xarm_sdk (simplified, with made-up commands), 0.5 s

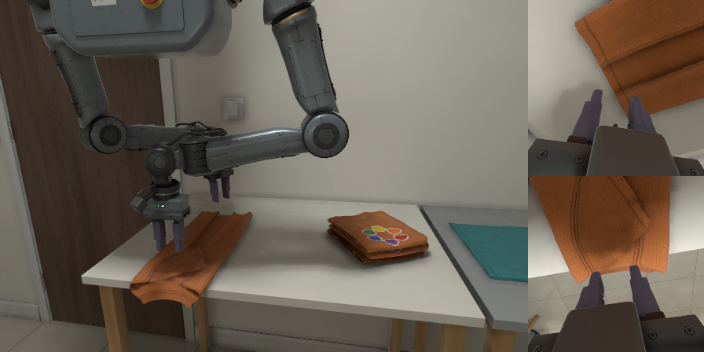R -13 -1 96, 0 0 -100, 0 -100 0, 36. L 393 12 80, 3 -3 -100, -82 58 -4, 36. Base. Camera -704 -383 467, 94 20 -26, 21 -98 -2
right.set_servo_cartesian([-13.2, -0.7, 95.5, -179.8, 0.2, 0.0])
right.set_gripper_position(327)
left.set_servo_cartesian([393.4, 12.1, 79.9, -177.7, -0.7, -125.2])
left.set_gripper_position(326)
base.move(0.0, 0.0, 0.0)

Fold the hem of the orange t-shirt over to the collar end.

right.set_servo_cartesian([-13.2, -0.8, 95.5, -179.8, 0.2, 0.0])
left.set_servo_cartesian([385.5, 49.8, 70.5, -178.9, -0.5, -100.1])
base.move(-0.1, 0.0, 0.0)
